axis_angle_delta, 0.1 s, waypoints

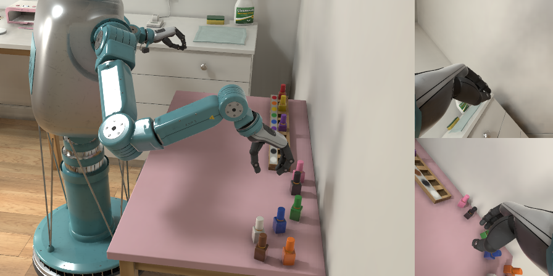R 403 -621 872, 0 0 -100, 97 -26 0, 38, tips 15 20 124, 22 74 125, 4 74 125. L 476 337 854, 71 1 -71, -71 -1 -71, 0, tips 14 -43 124, 21 -53 125, 4 -49 125. Base. Camera -112 -1529 1560, 31 81 -51, 94 -34 3

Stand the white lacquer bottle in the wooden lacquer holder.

right position: -3.3 -5.2 0.0; rotation: -0.71 0.10 -0.70 0.7; gripper: 3.9; thumb: -0.1 -0.1 0.0; index: 0.0 0.1 0.0; middle: 0.0 0.0 0.0
left position: 0.0 0.0 0.0; thumb: 0.0 -0.2 -0.1; index: 0.0 0.1 0.0; middle: 0.0 0.2 -0.1
base: 0.0 0.1 0.0
